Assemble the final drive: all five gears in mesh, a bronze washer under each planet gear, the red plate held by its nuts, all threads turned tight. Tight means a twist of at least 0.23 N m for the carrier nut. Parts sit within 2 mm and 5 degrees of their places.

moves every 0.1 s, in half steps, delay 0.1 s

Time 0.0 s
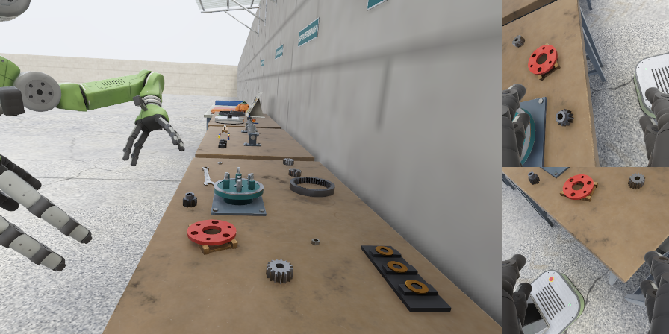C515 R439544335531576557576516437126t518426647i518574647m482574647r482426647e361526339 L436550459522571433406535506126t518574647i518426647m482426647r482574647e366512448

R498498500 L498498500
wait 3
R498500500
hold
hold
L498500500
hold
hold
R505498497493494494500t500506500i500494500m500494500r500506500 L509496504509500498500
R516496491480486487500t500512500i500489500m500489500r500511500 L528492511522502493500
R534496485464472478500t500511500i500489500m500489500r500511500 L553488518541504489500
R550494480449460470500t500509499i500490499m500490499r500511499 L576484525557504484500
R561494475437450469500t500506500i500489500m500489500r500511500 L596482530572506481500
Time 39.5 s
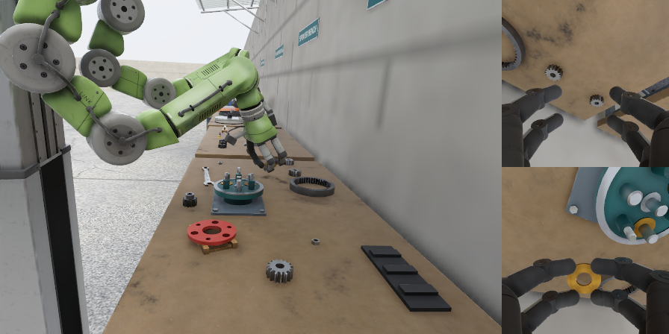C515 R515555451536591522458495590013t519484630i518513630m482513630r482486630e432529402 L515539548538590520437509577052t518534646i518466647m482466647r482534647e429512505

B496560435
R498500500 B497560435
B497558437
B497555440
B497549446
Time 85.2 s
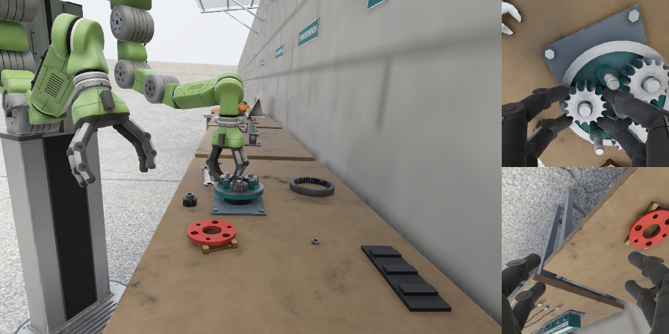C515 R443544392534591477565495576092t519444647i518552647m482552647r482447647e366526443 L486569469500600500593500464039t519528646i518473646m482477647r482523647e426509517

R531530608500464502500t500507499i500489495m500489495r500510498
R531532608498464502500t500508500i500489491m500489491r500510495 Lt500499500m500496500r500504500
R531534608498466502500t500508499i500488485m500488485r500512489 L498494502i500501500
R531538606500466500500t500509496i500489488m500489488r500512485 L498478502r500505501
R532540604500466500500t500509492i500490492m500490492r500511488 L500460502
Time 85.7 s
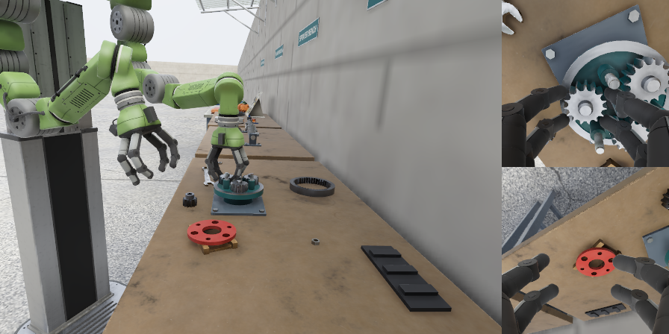C515 R452554420538591486538498592060t519456645i518533633m482532633r482465637e362530450 L486567469500600500593500464039t519528646i518472646m482473647r482527647e426509517

R532542604500466500500t500509489i500496497m500497497r500508494 L501440506498498498500m500499500r500501500
R530542601498466498500t500511488i500497499m500497499r500503498 L503430515497496493500
R528542594498468498500t500510492i500498500r500503500 L512430536491492486500
R524538585498472498500t500506499 L522438556485486476500
R521530570500476498500t500498504i500494498m500494498r500507498 L533444579480480469500
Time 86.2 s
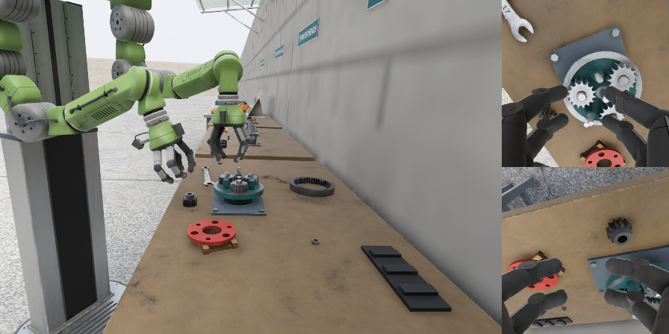C515 R461566448541591497508500600039t519472633i518527630m482527630r482473631e362532453 L490549478514599492595484472039t519528646i518473646m482472647r482528647e421506523

R516526557500480498500t500494503i500499500m500499500r500501500 L541450591480478469500i500499500
R513518542500486498500t500500497i500501501 L544456596485476476500e471512545
R508514526500490498500t500503495r500497501 L548464597491474484500e489504530
R503506513e500498502 L550472597496474491500e508506520
Rt500502499 L548478595499474494500
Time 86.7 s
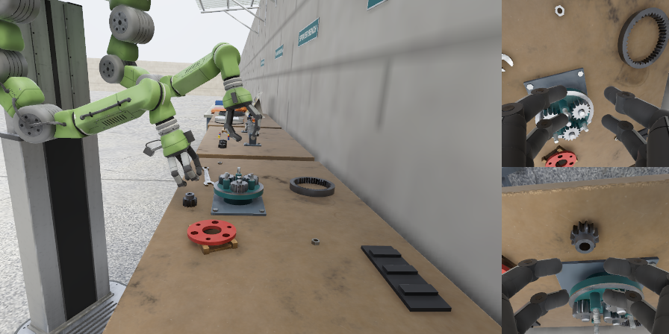C515 R464570456542591501498500600039t519471630i518526631m482526630r482474631e363533454 L502540501532594486594467494040t519528646i518472646m482472647r482528647e415510534

Rt500502500 L545486590501474494500
L539496583500478492500
L533498571498482491500
L526502557500484492500
L519502541499488494500
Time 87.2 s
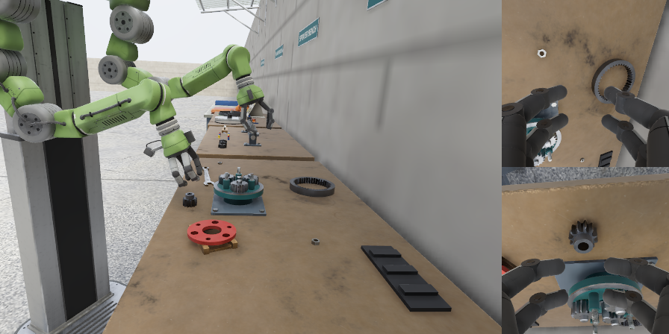C515 R464570456542591501498500600037t519473630i518526631m482526630r482474631e363533454 L513539521540591492591461512040t519528646i518472646m482472647r482528647e418512538

L511502525499492496500
L505498513
L499498504
hold
hold
hold
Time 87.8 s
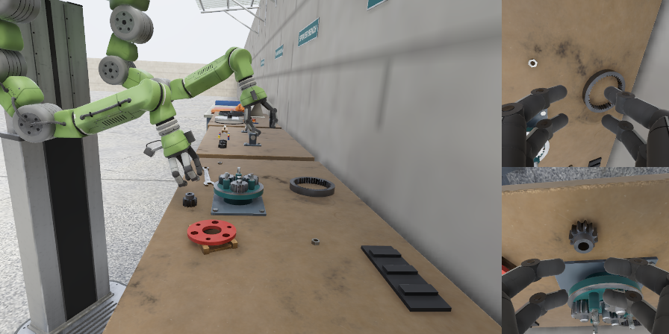C515 R464570456542591501498500600037t519473630i518526631m482526630r482474631e363533454 L515539525542591493590460516040t519528646i518472646m482472647r482528647e418512539

hold
L497498497
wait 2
R500502500e504512501 Le502508498
R504516499498494498500
R510532500498488500500
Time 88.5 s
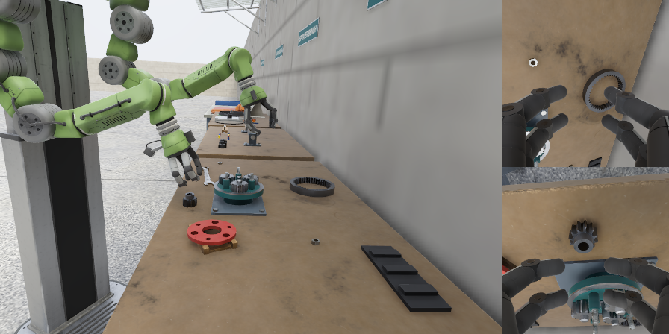C515 R464570456542591501498500600037t519473630i518526631m482526630r482474631e363535454 L515539525542591493590460516040t519528646i518472646m482472647r482528647e419513539

R510534500500488500500
R506534499500490500500t500503500i500497499m500498500r500503500
R502530500t500505500i500495499m500495500r500505500
R500526500500498498500i500495500r500505500
R498514500t500503500i500495500m500495500r500505500
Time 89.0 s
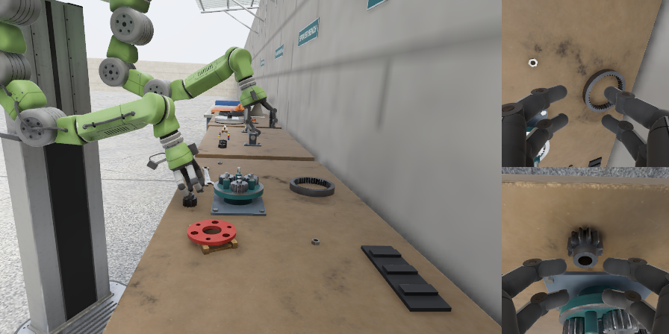C515 R467579456542591504489501599031t519477631i518523630m482523630r482477631e364536454 L515539525542591493590460516040t519528646i518472646m482472647r482528647e419513539

Rt500502500i500495500m500495500r500505500
Rt500502500i500495500m500495500r500505500
Rt500503500i500495500m500495500r500505500
R498500500t500504500i500501500m500495500r500505500
Rt500499500m500495500r500505500
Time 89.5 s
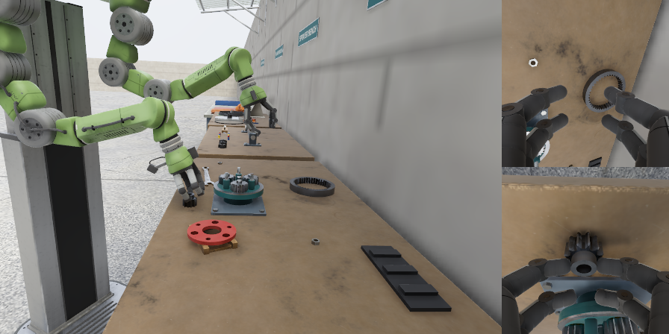C515 R467580456542590504489500599022t519480631i518518631m482516630r482484631e364536454 L515539525542591493590460516040t519528646i518472646m482472647r482528647e419513539

Rm500495500r500505500
Rm500495500r500505500
Rm500495500r500505500
Rm500495500r500505500
Rm500495500r500505500
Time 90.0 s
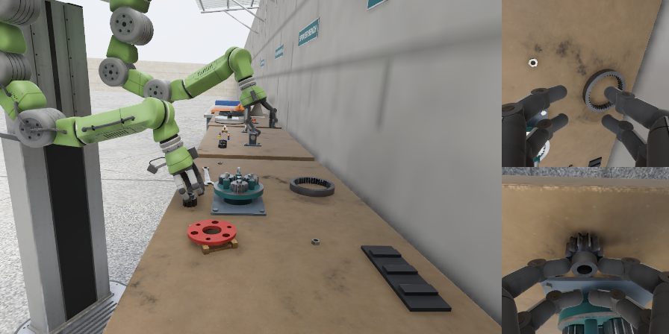C515 R467581456542590504489500599025t519479631i518520631m482508630r482492631e364536454 L515539525542591493590460516040t519528646i518472646m482472647r482528647e419513539

Rt500504499i500498499m500499499r500502499
R498496500t500504500i500499500m500499500r500501500
R498482502t500508500i500495500m500497500r500503500
R497464503498498500500t500503499i500498499m500498499r500502499
R495442513494490501500t500505497i500493496m500494496r500507496
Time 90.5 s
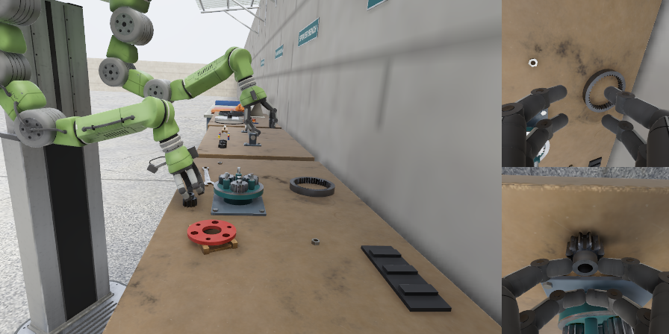C515 R467578456542590504489500599019t519483631i518519631m482507631r482493631e364535454 L515539525542591493590460516040t519528646i518472646m482472647r482528647e419513539

R494426527488480499500t500506497i500492496m500491495r500510495
R490418543484470498500i500492497m500491495r500510495
R488418555484462498500t500500502i500502503m500499501r500501500
R488428553486462499500t500503502i500499503m500498500r500501500
R492440545490464500500t500503502i500498503
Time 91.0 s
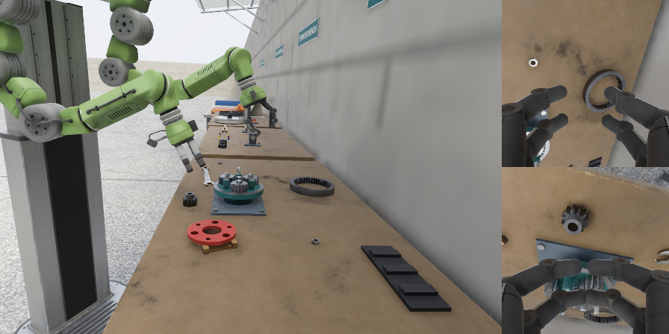C515 R465559466543590504466512593007t519489629i518512629m482507631r482494631e367531456 L515539525542591493590460516040t519528646i518472646m482472647r482528647e419513539

R492456535492472500500t500505501
R494468525494480499500t500505500i500495500
R495482513498490500500i500495500
Rt500500499i500499499r500503498
Rt500501499i500497498m500494497r500506497
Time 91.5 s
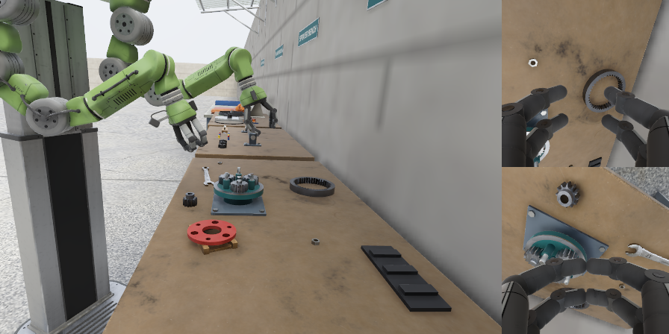C515 R464550473542590506449518584000t519494631i518508631m482507632r482494632e369528457 L515539525542591493590460516040t519528646i518472646m482472647r482528647e419513539

R498500500500500500500
Rt500504498i500494497m500491495r500509495
Rt500502499i500497499m500495497r500505497 B505501500
B516503500
Ri500498499m500496497r500504497 B530506499
B540508499
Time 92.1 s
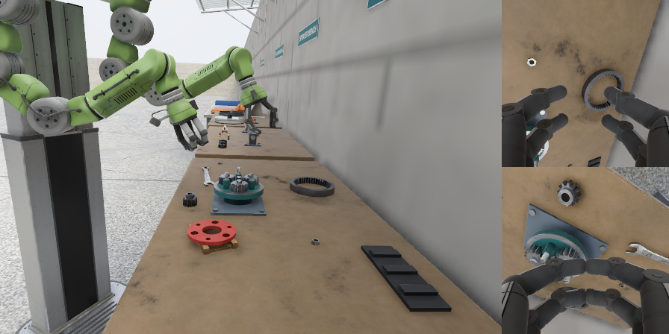C515 R466549473543590506449518584000t519495630i518507630m482506631r482494631e376528456 L517538524542590493590459516040t519528646i518472646m482472647r482528647e425513537

Rr500504497 B546509499
Rm500497498 B547509500
Rt500501499r500503498 B543508499
L491496502500500498500 B533506499
B520504500
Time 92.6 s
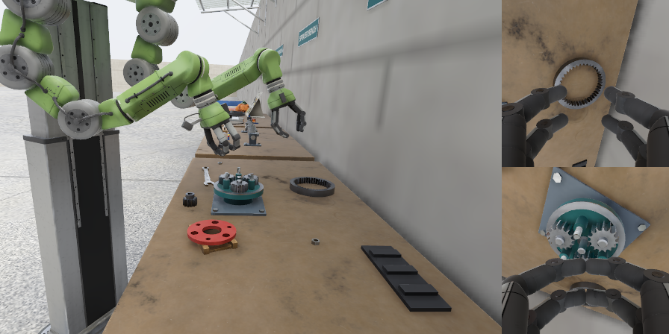C515 R492551465541591506449517584000t519494630i518507630m482506631r482494631e397528449 L543540516541591493590460515040t519528646i518472646m482472647r482528647e447513531

L483490502
Rm500497498
hold
Rr500503498
hold
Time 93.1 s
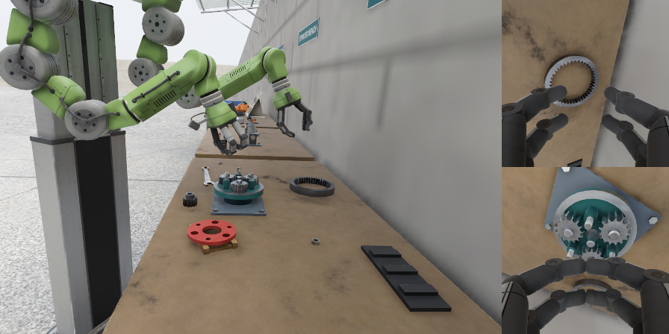C515 R492550465543590506449518584000t519494630i518507630m482506631r482494631e399528449 L543538517543590493590459515040t519528646i518472646m482472647r482528647e448513530

Rm500498498
Rr500502498
hold
hold
hold
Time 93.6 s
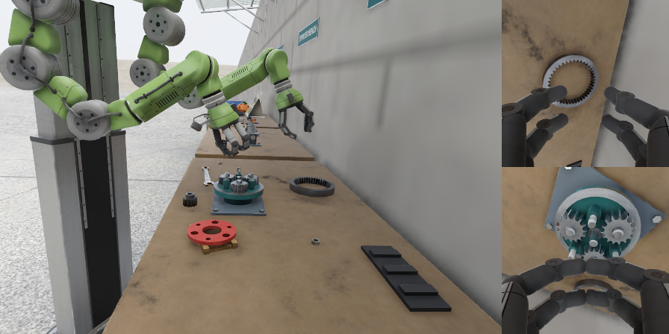C515 R493550465542591506449518584000t519494630i518507630m482507630r482494630e399528449 L545539516542590493590459515040t519528646i518472646m482472647r482528647e448513530

R497508497511498505500
R501520496521494509500
R503522495523494509500
R501516496521496507500
R497508497
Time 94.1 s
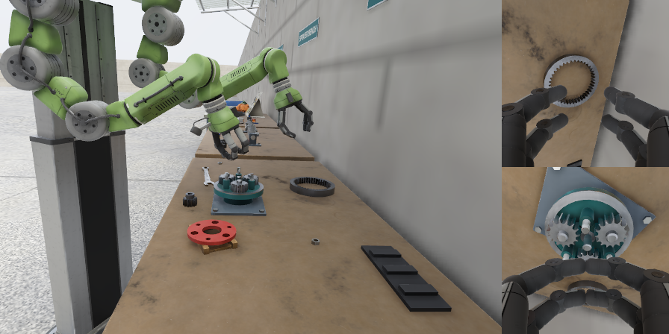C515 R494554464537591519446504584000t519494630i518507630m482507630r482494630e401529447 L545539516542590493590459515040t519528646i518472646m482472647r482528647e448513530

R494502499504498501500
R496498501
hold
hold
hold
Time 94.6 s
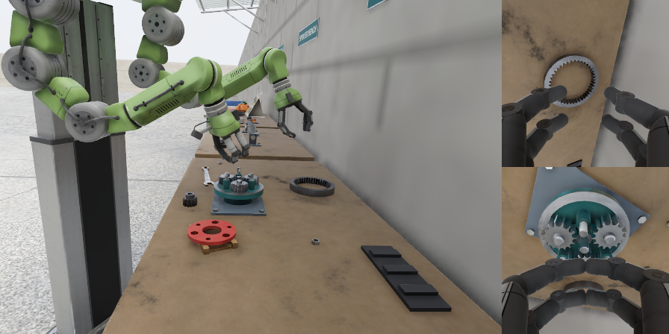C515 R493555464535591523445500584000t519494630i518507630m482507630r482494630e401529447 L545539516542590493590459515040t519528646i518472646m482472647r482528647e448513530

hold
R500500500
hold
R498498500
Rm500498499
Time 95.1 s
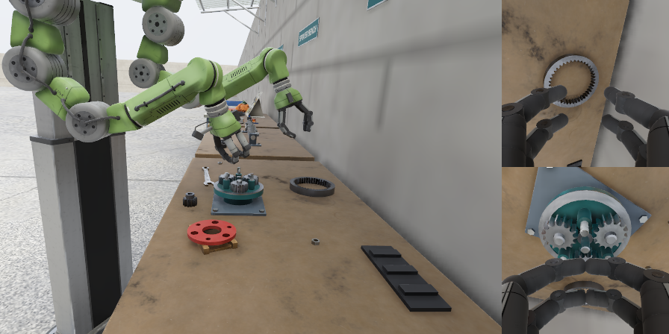C515 R494555464535591523445500584000t519494630i518507630m482507630r482494630e401529447 L545539516542590493590459515040t519528646i518472646m482472647r482528647e448513530

hold
Lt500504501i500496501m500496501r500504501
Lt500523502i500478502m500477502r500523502
Lt500549496i500451496m500450496r500550496
Lt500561484i500438485m500439486r500561486
Lt500549479i500447479m500447479r500553479
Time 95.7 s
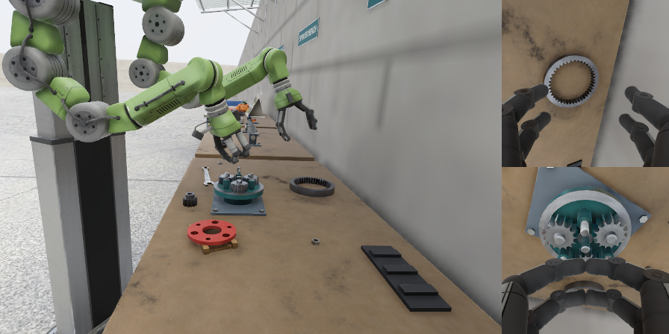C515 R494555464535591523445500584000t519494630i518507630m482507630r482494630e401529447 L545539516542590493590459515126t519574644i518428645m482428646r482572646e448513530

Li500469483
hold
hold
hold
R498500489498514500500t500500499i500499499m500500499r500500499 Lt500491507i500512508m500512508r500488508
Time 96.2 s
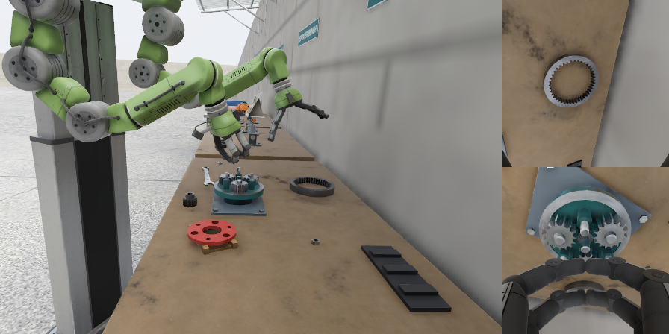C515 R494555464535591523445500584000t519494630i518507630m482507630r482494630e401529447 L545539516542590493590459515126t519600628i518398629m482398629r482602629e448513530

R499502479496530501500t500493501i500506500m500508501r500492501 Lt500492506i500509505m500509505r500491505
R498502473496542499500t500484501i500515501m500518501r500482501 Li500507504m500507504
R498502471497546497500t500481501i500519501m500521501r500479501 Lt500499500r500499500
R497502475497538497500
R498502481497528497500m500508500
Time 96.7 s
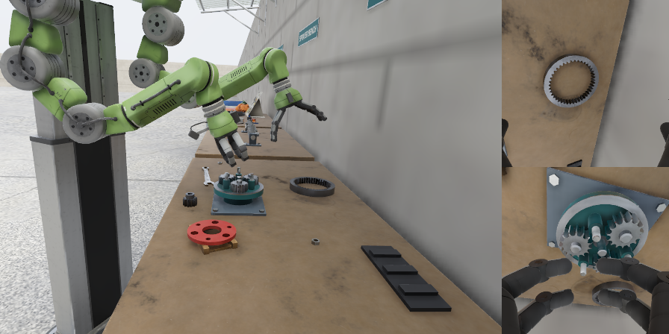C515 R494556457541591507476503597032t519475631i518524631m482526631r482474631e398531447 L545539516542590493590459515126t519593634i518407634m482407634r482593634e448513530

R498500489m500502500r500498500
R497500497500504500500
R498498500m500499500
hold
Rr500501500 B499500500
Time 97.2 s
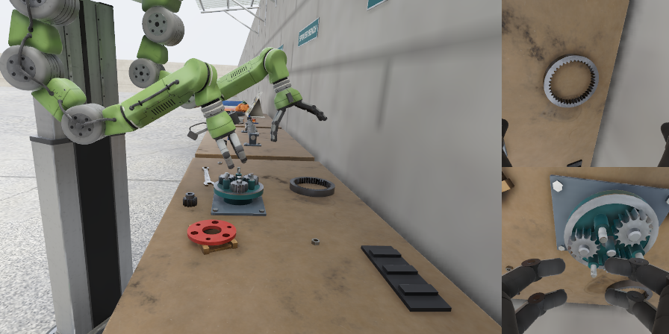C515 R494556456542591504482504598038t519473631i518527631m482528631r482472631e398531447 L545539516542590493590459515126t519593634i518407634m482407634r482593634e448513530

B492496500
Rm500499500 B479489500
B464481500
B455476501
B453475501
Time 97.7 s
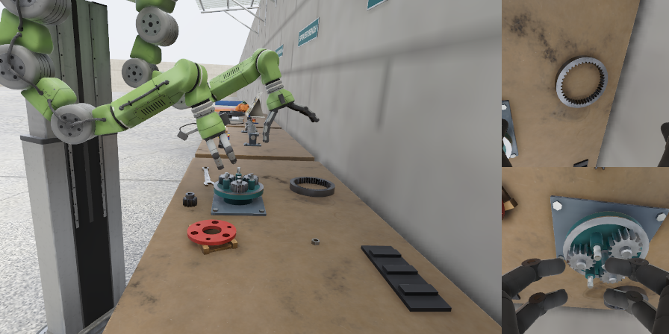C515 R481556456542591504482504598038t519473631i518527631m482527631r482473631e382531447 L531540516542591493590460515126t519593634i518407634m482407634r482593634e433513530

B458478500
B469484500
B484492500
hold
hold
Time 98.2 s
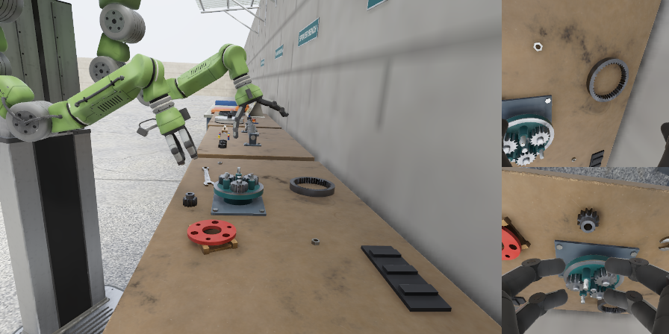C515 R463555456543590504482504598038t519473631i518527631m482527631r482473631e368531447 L513538516543590493590459515126t519593634i518407634m482407634r482593634e418513530

hold
hold
hold
hold
hold
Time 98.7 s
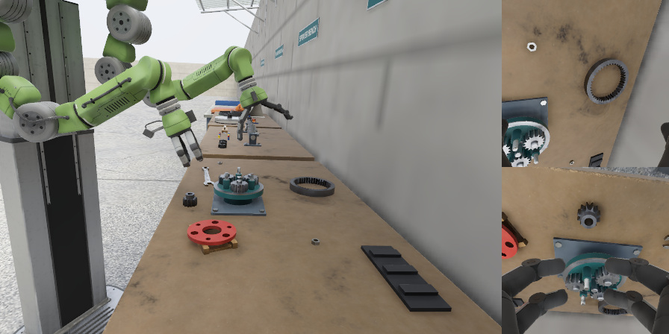C515 R464555456542590504482504598038t519473631i518527631m482527631r482473631e368531447 L514538516542590493590459515126t519593634i518407634m482407634r482593634e418513530

hold
hold
hold
R498516502502500500500
R494534501
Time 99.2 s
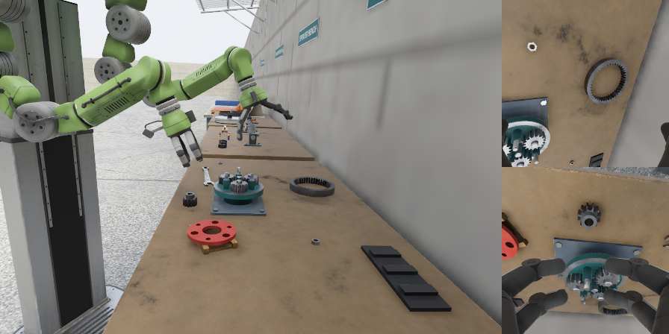C515 R465558456542591505482503598038t519473631i518527631m482527631r482473631e368531447 L515539516542590493590459515126t519593634i518407634m482407634r482593634e418513530

R494550501504498499500
R496554499504498499500
R498548500504500501500
R498534500504500501500
R498516500
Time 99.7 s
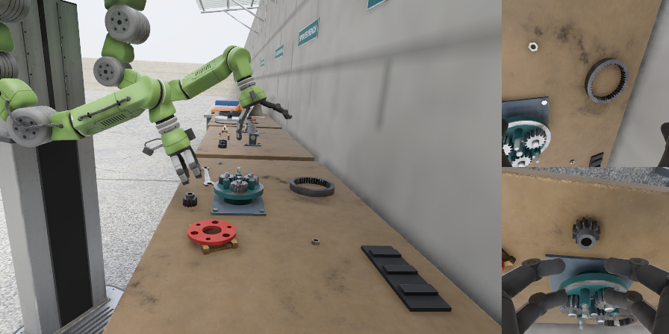C515 R464569456541591508481500598038t519473631i518527631m482527631r482473631e365534446 L515539516542590493590459515126t519593634i518407634m482407634r482593634e418513530

hold
hold
hold
hold
R498500500
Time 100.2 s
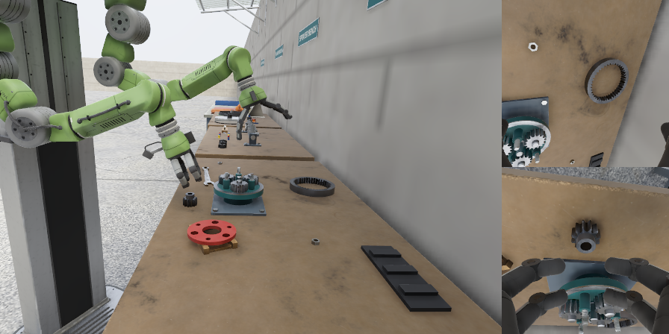C515 R464570456541591508481500598038t519473631i518527631m482527631r482473631e364534446 L515539516542590493590459515126t519593634i518407634m482407634r482593634e418513530

R502510500500502500500
R507524504500508500500
R509534504500510500500
R508536502498510500500
R502532500t500505500i500494500m500495500r500505500
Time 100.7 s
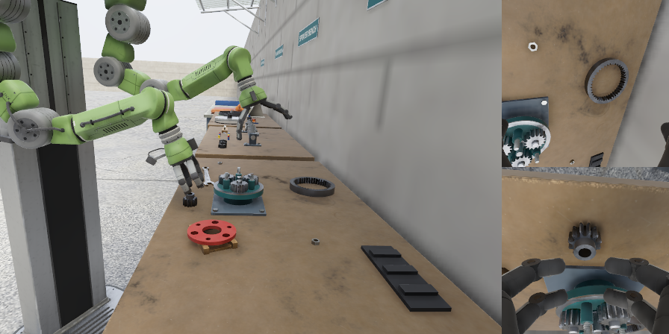C515 R466576457541591505487500599038t519473631i518527631m482527631r482473631e365535447 L515539516542590493590459515126t519593634i518407634m482407634r482593634e418513530

R500528500
R498518500m500495500r500506500
Rt500502500i500494500m500495500r500506500
Rt500502500i500494500m500495500r500505500
R498500500m500495500r500506500
